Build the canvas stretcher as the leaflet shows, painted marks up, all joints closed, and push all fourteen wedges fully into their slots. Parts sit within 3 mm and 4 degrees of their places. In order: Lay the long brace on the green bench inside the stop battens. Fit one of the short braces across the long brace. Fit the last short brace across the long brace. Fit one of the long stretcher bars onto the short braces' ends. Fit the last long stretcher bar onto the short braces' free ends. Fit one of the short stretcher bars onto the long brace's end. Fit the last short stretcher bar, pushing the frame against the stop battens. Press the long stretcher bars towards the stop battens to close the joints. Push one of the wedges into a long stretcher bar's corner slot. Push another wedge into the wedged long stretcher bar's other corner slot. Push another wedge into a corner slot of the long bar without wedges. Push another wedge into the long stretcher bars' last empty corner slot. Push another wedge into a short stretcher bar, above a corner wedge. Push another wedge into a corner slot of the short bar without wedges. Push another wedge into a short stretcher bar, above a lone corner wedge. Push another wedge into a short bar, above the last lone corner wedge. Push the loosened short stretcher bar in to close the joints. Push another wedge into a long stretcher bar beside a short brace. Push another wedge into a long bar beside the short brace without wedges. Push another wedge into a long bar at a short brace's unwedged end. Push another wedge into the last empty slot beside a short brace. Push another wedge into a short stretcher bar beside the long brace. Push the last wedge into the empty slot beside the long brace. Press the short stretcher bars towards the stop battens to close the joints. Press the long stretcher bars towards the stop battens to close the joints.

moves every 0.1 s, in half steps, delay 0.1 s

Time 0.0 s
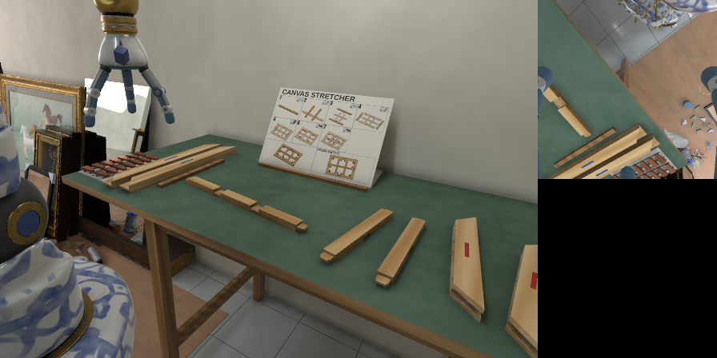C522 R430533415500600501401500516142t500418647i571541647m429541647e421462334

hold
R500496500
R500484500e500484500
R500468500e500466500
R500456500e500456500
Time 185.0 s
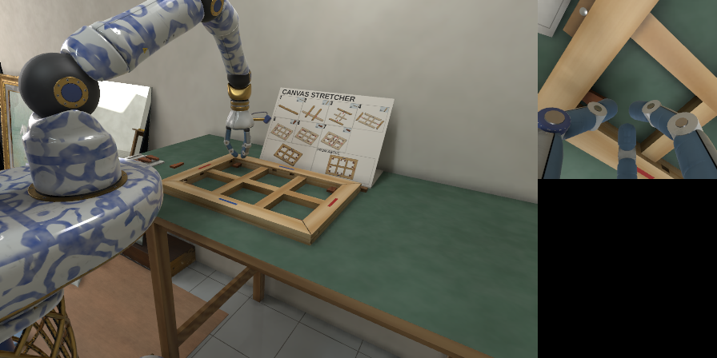C522 R479583512501600504461505408016t500480646i510505648m485508647e463476443

hold
Rt500497501i503502501m497501501
Rt500482505i518510505m484509505
Rt500461506i539523505m464521505
Rt500450501i552531499m452528500
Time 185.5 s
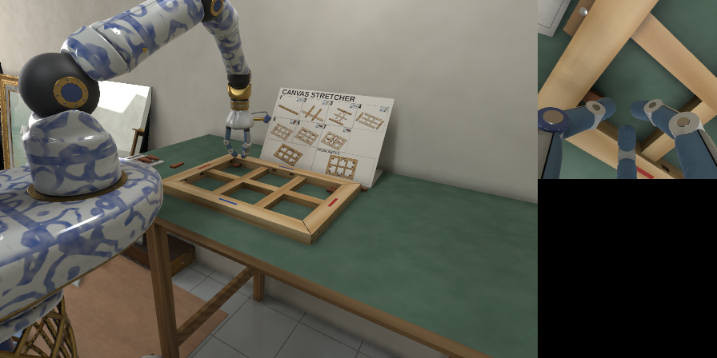C522 R479583512501600504461505408026t500475648i515507650m481510649e463476443

Rt500458495i544527493m459524494
Rt500475494
Ri511507495m490506496
hold
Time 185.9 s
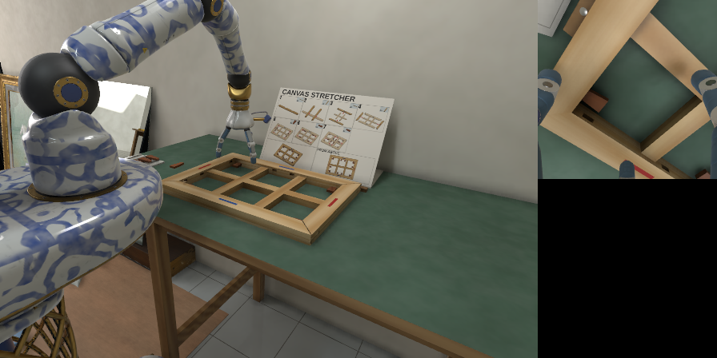C522 R479583512501600504461505408140t500422648i567539648m433538648e463476443

hold
hold
R485498503500538500500t500511500i495497500m505498500
R467494504500576500500t500513500i490494500m510495500
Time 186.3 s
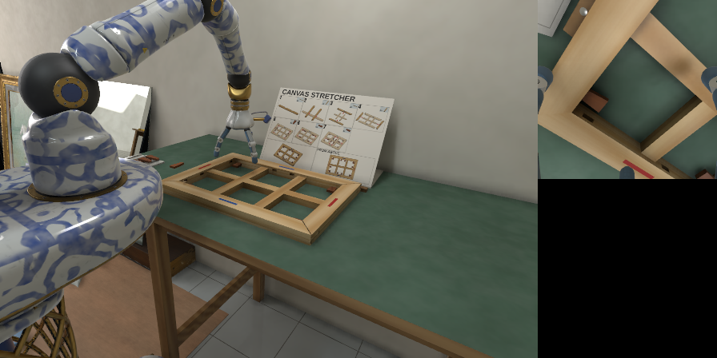C522 R478583512501600504458504410142t500418647i570541646m429540647e462475443

R459492506499594497500t500511500i490494500m510494500
R460498504498596499500t500507500i490494500m509495500
R460500504500598500500t500506500i490494500m509495500
R460500504501598498500t500505500i490494500m509495500
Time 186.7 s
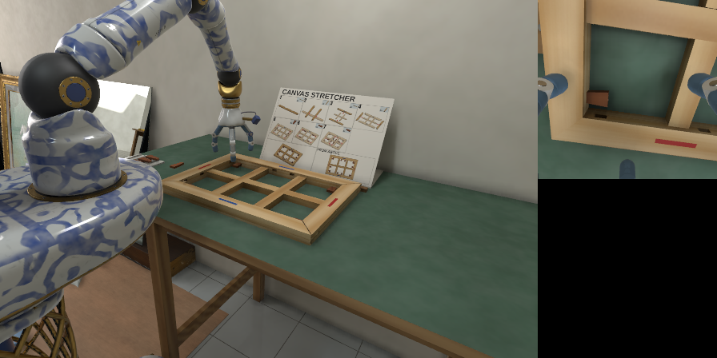C522 R471582512503600503414504450120t500432647i559534647m441534647e454472447

R460500504499598497500t500505500i490494500m509494500
R460502504498596499500t500506500i490494500m509494500
R460502504500598500500t500507500i490494500m509494500
R460500504500598500500t500508500i490494498m510495500
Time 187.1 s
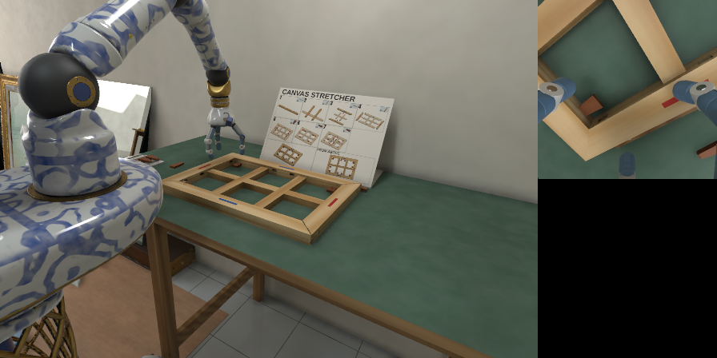C522 R463582513504600500402504520097t500439647i547527647m452528647e444469451

R460500504500596500500t500508499i489494493m510495496e450496517
R460502504498598499500t500508500i489494490m510494492
R460502504498598499500t500508499i489494488m510494488
R460502504500596500500t500511495i491495492m510494489
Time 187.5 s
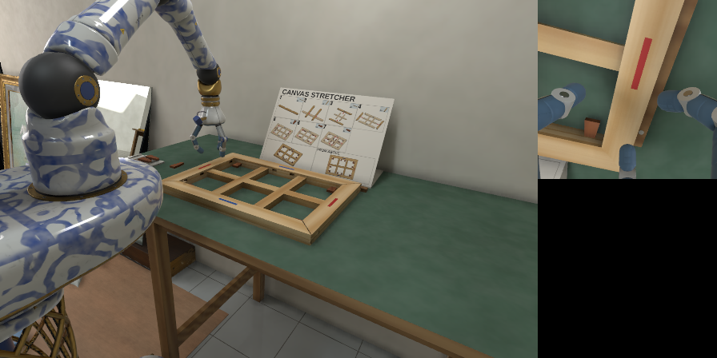C522 R454582513503600497441504581070t500449647i533519640m465521643e433469454

R460500504501596498500t500512491i493496496m510495493
R460500504500596500500t500511489i497499499m504498497
R460502504500596500500t500512491i498499500m503498500
R461502503500596500500t500509495m502498500
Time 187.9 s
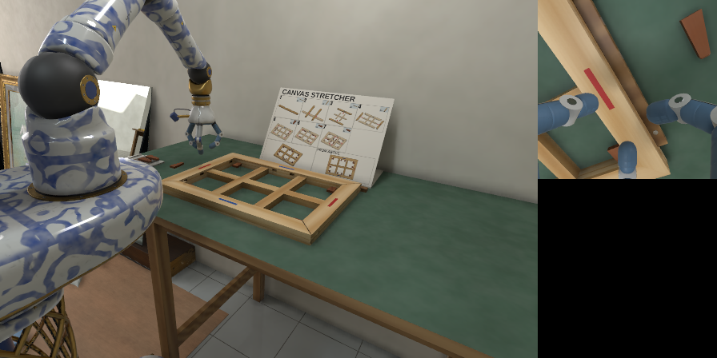C522 R444582513499600496519504598044t500466636i523514633m476514632e422468456

R461502503500594500500t500507498m501500500
R461500503501594498500t500498503i493496497m506497497
R463502504499592497500t500493502i499500500m501500500
R463502504499592497500t500500499
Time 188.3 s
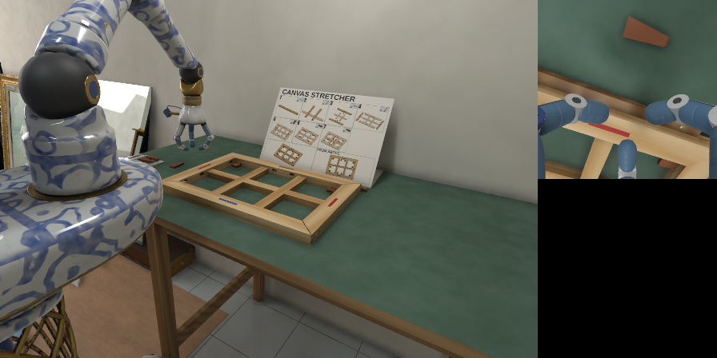C522 R436582513498600498579503562035t500471635i520512632m479512631e413468456

R462502505501592498500t500505497i503501501
R463500504502590497500e445502495
R464504502500588496500
R462508505500586496500
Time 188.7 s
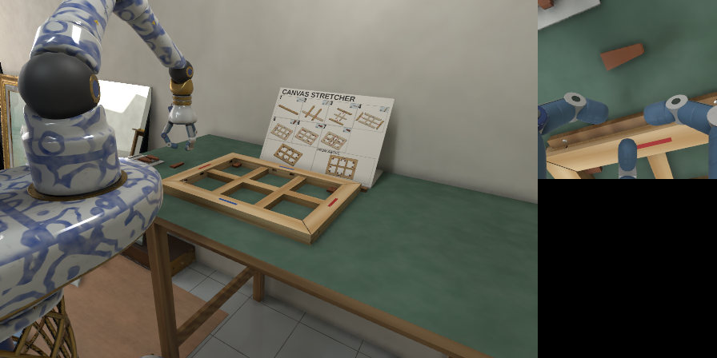C522 R428582513498600500600502498035t500474633i522512632m478513633e402469456

R469522505499576497500
R475532504499560497500
R485524503499534497500
R495510501
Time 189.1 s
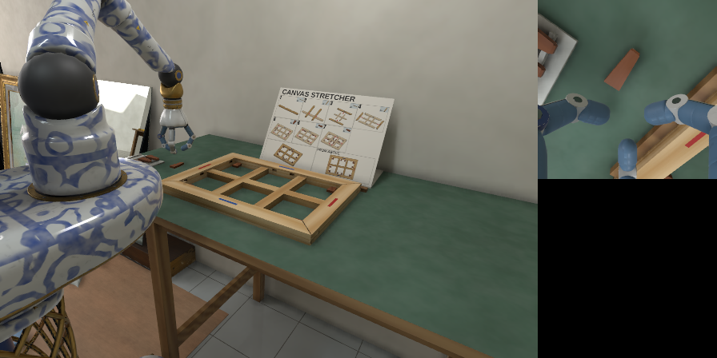C522 R422586514500600500586500450035t500474632i522512632m478513633e395473457

R501502503500502500500
R501502503
R500502504
R499508521500498500500
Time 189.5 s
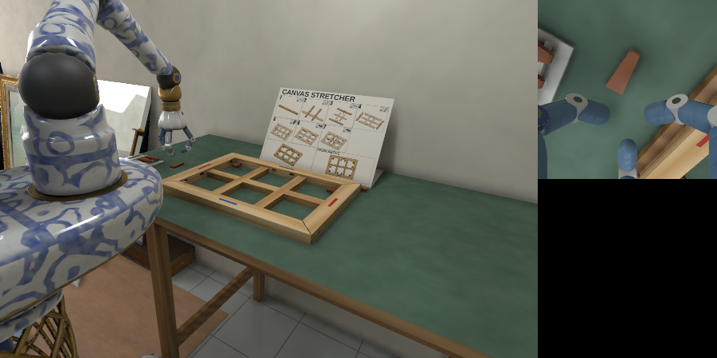C522 R422587514500600500585500447035t500474632i522512632m478513633e395473457

R498518538
R497530536499498502500
R498536522
R498536511
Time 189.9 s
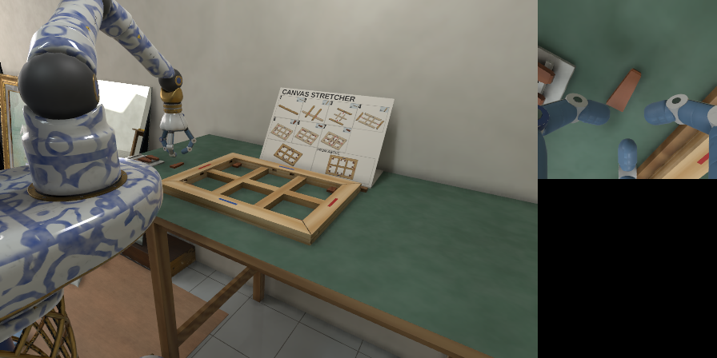C522 R422590519500600499586500448035t500474632i522512632m478513633e396478460

R500534504
R501530503
R501526503
R499522502
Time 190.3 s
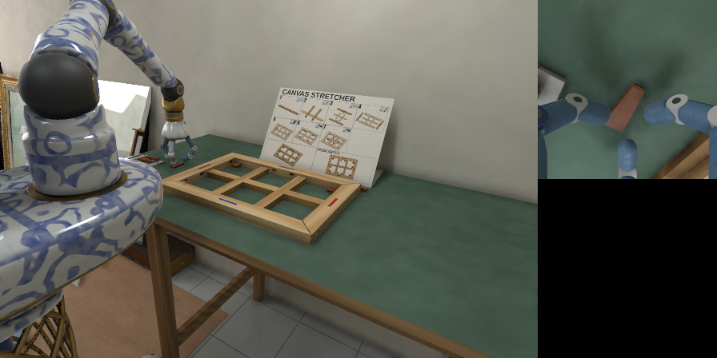C522 R422598520499600500586500449035t500474632i522512632m478513633e397484464

R498518503
R498512503
hold
hold
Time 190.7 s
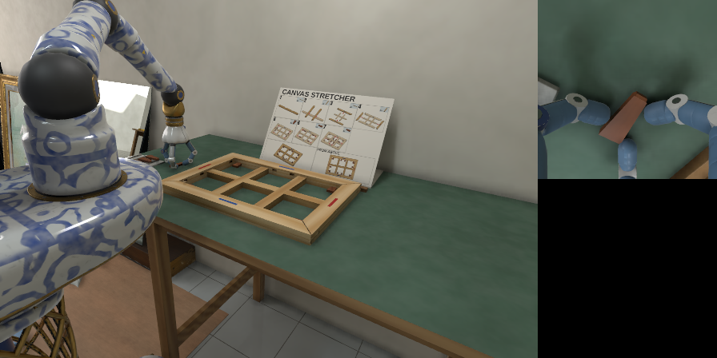C522 R422601520499600500586500449035t500474632i522512632m478513633e397486464

hold
Rt500505500i496498500m504497500
hold
Rt500504500i496498500m504497500
Rt500501500i496498500m504497500
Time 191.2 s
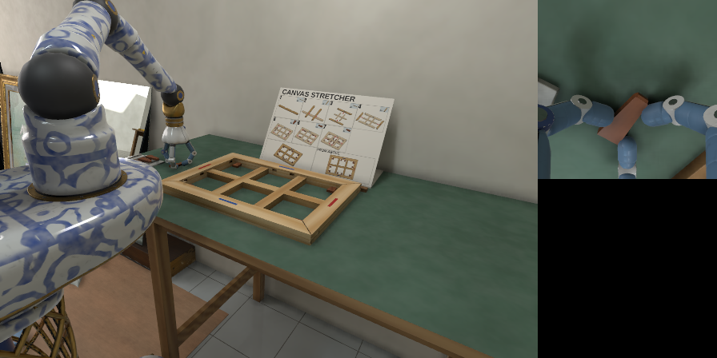C522 R422601520499600500586500449027t500478633i519511633m481511633e397485464

Rt500498500i496498500m505497500
Ri496497500
R501502503i496497500m505497500
Ri496497500m505497500
